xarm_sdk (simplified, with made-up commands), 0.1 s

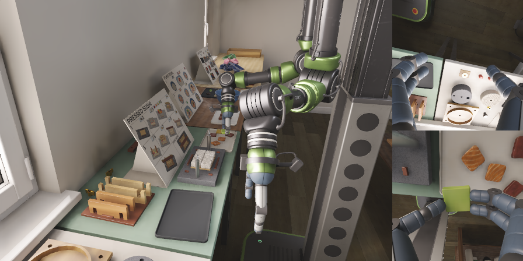R 364 -144 874, 0 -1 -100, 22 -98 1, 32, tips 0 -25 128, 12 24 130, -12 24 130. L 195 541 1012, 0 0 -100, -16 99 0, 92, tips 0 55 145, 12 -54 147, -12 -54 146. Base. Camera 198 1061 1428, 23 -88 -41, -97 -25 0
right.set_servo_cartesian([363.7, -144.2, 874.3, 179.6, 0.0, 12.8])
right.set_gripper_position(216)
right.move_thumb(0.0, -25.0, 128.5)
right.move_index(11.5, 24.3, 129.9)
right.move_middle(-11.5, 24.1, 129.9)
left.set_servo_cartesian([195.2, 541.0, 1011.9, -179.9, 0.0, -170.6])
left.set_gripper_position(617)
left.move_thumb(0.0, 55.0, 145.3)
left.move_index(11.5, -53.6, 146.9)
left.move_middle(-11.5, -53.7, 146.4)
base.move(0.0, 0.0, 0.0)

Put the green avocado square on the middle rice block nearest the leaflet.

right.set_servo_cartesian([396.8, -72.9, 916.9, 179.8, 0.2, 9.3])
right.set_gripper_position(116)
right.move_thumb(0.0, -21.6, 127.2)
right.move_index(11.5, 20.7, 129.0)
right.move_middle(-11.5, 21.3, 128.9)
left.set_servo_cartesian([195.3, 541.1, 1011.9, -179.8, 0.0, -170.6])
left.set_gripper_position(620)
left.move_thumb(0.0, 54.7, 145.3)
left.move_index(11.5, -53.4, 146.8)
left.move_middle(-11.5, -53.5, 146.3)
